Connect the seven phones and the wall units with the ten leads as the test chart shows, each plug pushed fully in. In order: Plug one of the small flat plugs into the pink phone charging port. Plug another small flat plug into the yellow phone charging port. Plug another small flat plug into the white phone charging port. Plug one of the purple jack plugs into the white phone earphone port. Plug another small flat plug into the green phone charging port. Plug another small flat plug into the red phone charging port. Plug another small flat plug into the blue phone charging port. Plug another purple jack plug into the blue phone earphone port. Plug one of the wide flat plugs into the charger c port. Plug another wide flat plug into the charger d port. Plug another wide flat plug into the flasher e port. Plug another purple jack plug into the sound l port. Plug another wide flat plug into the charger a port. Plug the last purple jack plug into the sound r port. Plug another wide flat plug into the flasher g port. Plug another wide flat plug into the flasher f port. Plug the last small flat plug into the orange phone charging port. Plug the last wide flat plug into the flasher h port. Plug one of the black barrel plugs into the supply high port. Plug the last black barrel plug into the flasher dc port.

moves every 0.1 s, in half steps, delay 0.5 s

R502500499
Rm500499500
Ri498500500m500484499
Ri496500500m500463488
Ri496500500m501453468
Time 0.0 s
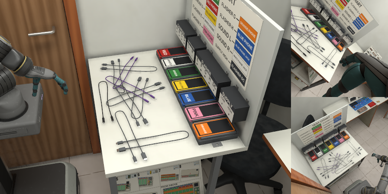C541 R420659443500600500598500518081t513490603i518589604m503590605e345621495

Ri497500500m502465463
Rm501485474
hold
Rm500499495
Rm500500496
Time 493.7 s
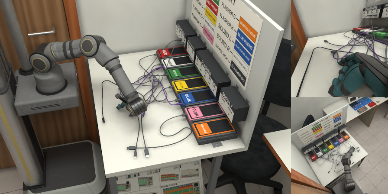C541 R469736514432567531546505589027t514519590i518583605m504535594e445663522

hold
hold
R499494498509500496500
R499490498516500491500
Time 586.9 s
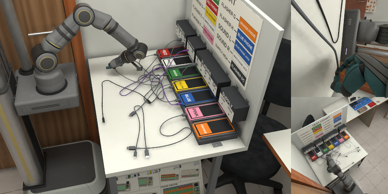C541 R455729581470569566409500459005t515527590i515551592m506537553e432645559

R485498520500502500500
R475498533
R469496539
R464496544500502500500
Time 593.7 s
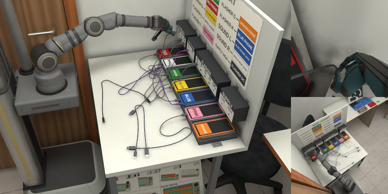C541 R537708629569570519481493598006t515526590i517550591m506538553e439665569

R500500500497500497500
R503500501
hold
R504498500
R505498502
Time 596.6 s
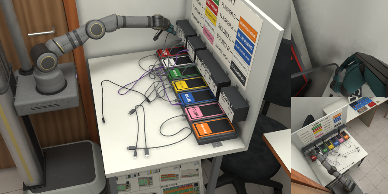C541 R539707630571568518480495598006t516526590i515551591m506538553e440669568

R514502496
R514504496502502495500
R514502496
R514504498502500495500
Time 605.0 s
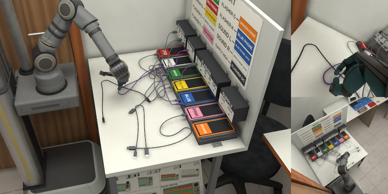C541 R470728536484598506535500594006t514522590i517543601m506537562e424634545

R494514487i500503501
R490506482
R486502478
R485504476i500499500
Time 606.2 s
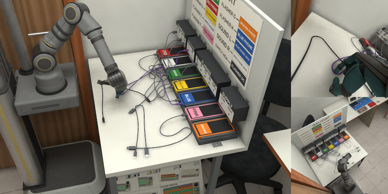C541 R467736530484599507535499594010t514522590i518553606m506537562e429637543

R487506460i499492499
R487506464i499490499
R491506473
hold
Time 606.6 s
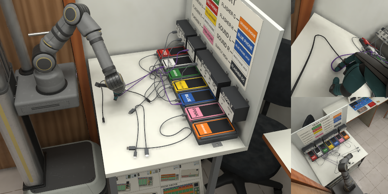C541 R465735526484599507535499594013t514522590i518558607m506537562e429638541

Ri500480499
hold
hold
hold
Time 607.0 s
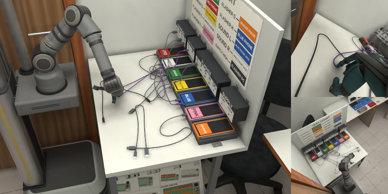C541 R464735521484599508535498594020t514522590i518572608m506537562e430638539

hold
hold
hold
hold
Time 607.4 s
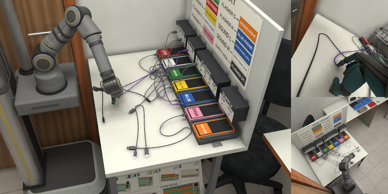C541 R463735520484598508535498594022t514522590i518575607m506537562e430639539

hold
hold
hold
hold
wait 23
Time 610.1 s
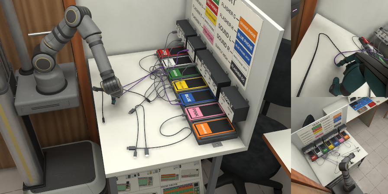C541 R463735520484598508535498594022t514522590i518575607m506537562e430639539

hold
hold
hold
hold
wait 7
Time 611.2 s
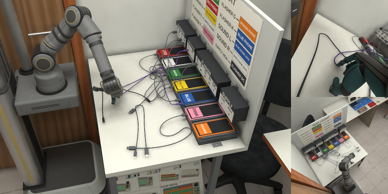C541 R463735520484598508535498594022t514522590i518575607m506537562e430639539

hold
hold
hold
hold
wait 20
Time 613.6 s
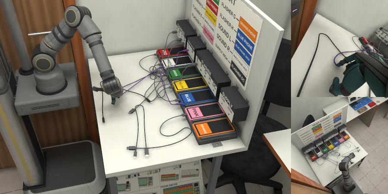C541 R463735520484598508535498594021t514522590i518575607m506537562e430639539

hold
R496506495
R501504506
R506502519
R509500531
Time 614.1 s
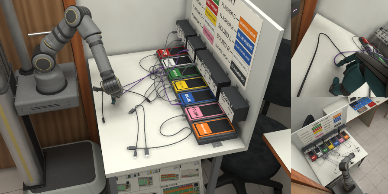C541 R463735520484598508535498594021t514522590i518575607m506537562e430639539

R510496533
R508492529
R506484524
R506474519
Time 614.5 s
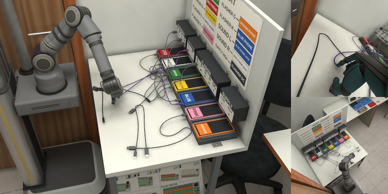C541 R463735521484598508535498594021t514522590i518573608m506537562e430639539

R506468515
R506474508
hold
hold
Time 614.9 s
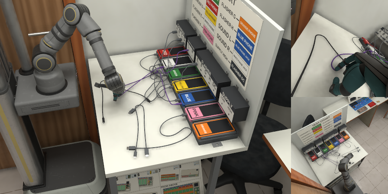C541 R465735526484598506535500594012t514522590i518557607m506537562e428637541

hold
hold
hold
hold
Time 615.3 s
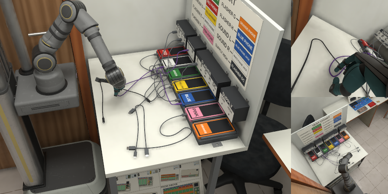C541 R466730529484599506535500594011t514522590i518554607m506537562e425634543

hold
R523500527
R545500555
R561500576
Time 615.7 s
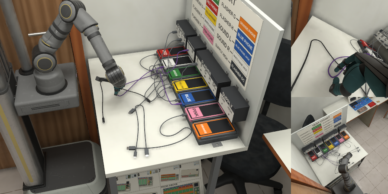C541 R466730529484599506535500594011t514522590i518554607m506537562e425634543

R565500581
R565500581
R564502579
R555510572
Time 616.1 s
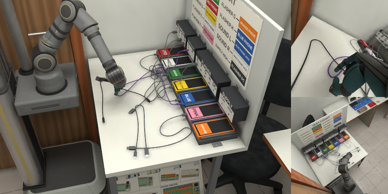C541 R468730531484598506535500594011t514522590i518554607m506537562e425635544

R543518560
R528524540
R516524522
R508520508
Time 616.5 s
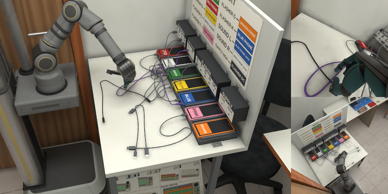C541 R478730543483598506535500594011t514522590i518554607m506537562e427637548

R501516502
R495510504
R487504510
R482500514
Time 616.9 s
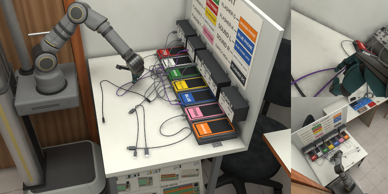C541 R487733555483598506535500594011t514522590i518554607m506537562e431641552

R478500516
R477500517i500499500
R472500516
R468500516
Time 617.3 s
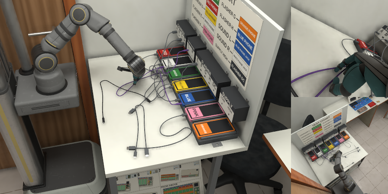C541 R487736556484598506535500594011t514522590i518554606m506537562e431642553

R466500517
R468500516
R469500518i500499500
R469500518
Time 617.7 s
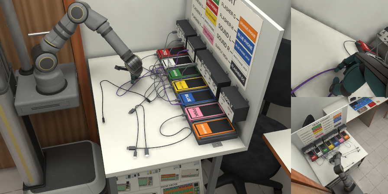C541 R483736559484599506535500594010t514522590i518553606m506537562e428639553

R468500516
R478500509
R489500505
Ri500499500
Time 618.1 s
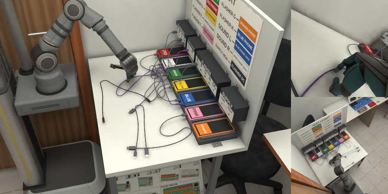C541 R477736562484599506535500594010t514522590i518552606m506537562e425636554

hold
hold
hold
Ri500499500
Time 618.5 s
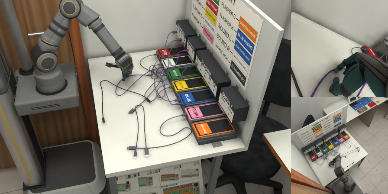C541 R472736564484599506535500594009t514522590i518551606m506537562e422634554

hold
hold
hold
hold
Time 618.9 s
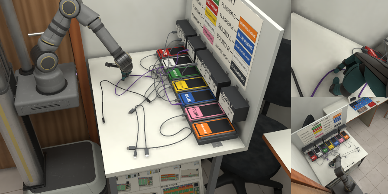C541 R472736564484599506535500594009t514522590i518551606m506537562e422634554

Ri500499500
hold
hold
hold
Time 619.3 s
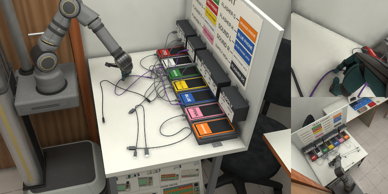C541 R472736564484599506535500594009t514522590i518550606m506537562e422634554

hold
Ri500499500
hold
hold
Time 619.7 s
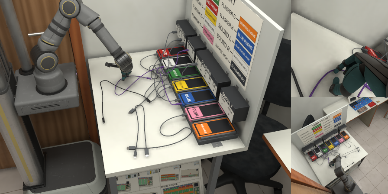C541 R472736564484599506535500594009t514522590i518550607m506537562e422634554

R489500505
R479500511
R469500518i500499500
R467500521
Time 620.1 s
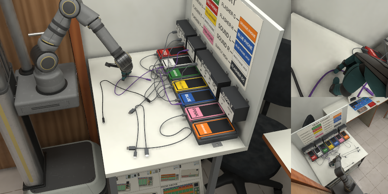C541 R472735564484599506535500594009t514522590i518549607m506537562e422634554

R467500519
R469500518i500499500
R469500518
R469500518
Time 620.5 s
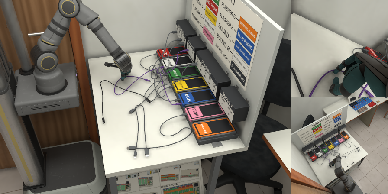C541 R471736565484599506535500594008t514522590i518548606m506537562e421634554

R467500521
R469498518
R482494510
R496486502
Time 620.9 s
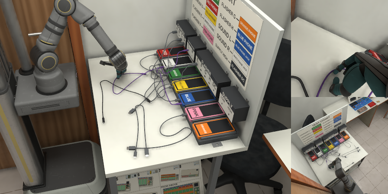C541 R464736569484599506535500594007t514522590i517547606m506537562e416630553

R509474496
R513468494
R511474495
hold
